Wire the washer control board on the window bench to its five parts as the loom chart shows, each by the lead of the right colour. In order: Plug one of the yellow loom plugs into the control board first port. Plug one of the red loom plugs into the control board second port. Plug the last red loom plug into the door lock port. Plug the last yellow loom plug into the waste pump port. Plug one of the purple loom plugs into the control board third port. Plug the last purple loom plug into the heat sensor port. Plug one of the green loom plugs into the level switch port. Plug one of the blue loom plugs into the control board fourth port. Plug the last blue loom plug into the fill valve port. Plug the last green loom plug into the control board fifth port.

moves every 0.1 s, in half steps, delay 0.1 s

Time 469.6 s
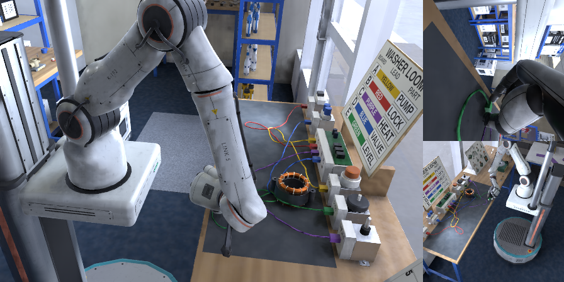C532 R510672450533563570411495546011t520541676i522587678m509562605r486557594l469555585e483535411

Rt501504500i500494500
Rt501504500i501494500
Rt501500500i500498499
Rt502510497i502490496m500500498r500500498l501500498
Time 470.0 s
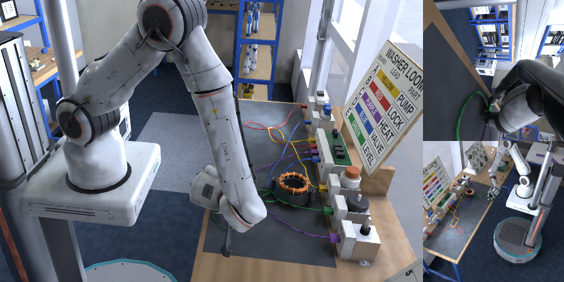C532 R510672450533563570411495546007t520544677i522582679m509562605r486557594l469555585e483535411

R498498500t502519494i503481492m500499495r500500496l501500496
R496484496t502517495i502485495r500500496l501501496
R494468492t502512497i502489497m500500495r500500496l501501496
R500450494500502500500m500500495r500500496l501501496
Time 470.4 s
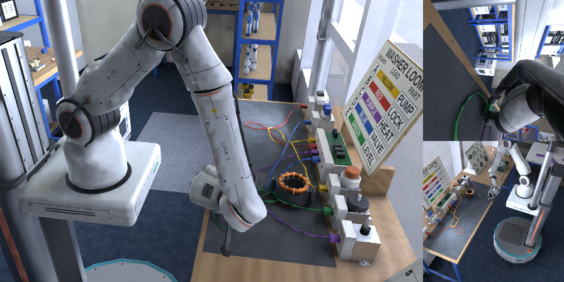C532 R510670449533563570412495546004t521545676i523581678m509561601r486557590l470556581e480533412

R510438505500506500500t502513497i502487496r500500496
R527436526500516500500t502516496i503485495m500500496r500501496l500501497
R543442547502526500500t502519494i503482493m500500496r500501496l500501497
R553454557502532500500t502521494i503479492m500500496r500501496l500501497
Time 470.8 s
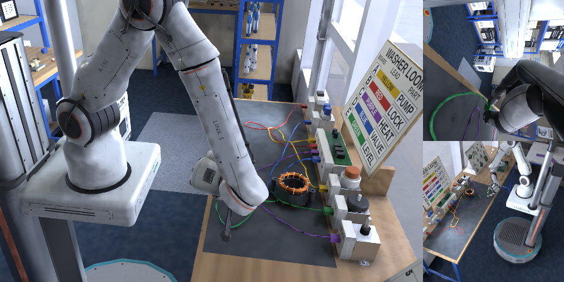C532 R514658452539564566416495554004t521546676i524581678m509561595r486557585l470557576e471524419

R555468559502536498500t502523492i503477490m500500496r500501496l500501497
R553478555502536498500t503526491i504475489m500501497r499501497
R551482553504536498500r499502498l500501498
R551486551504538498500m500502498
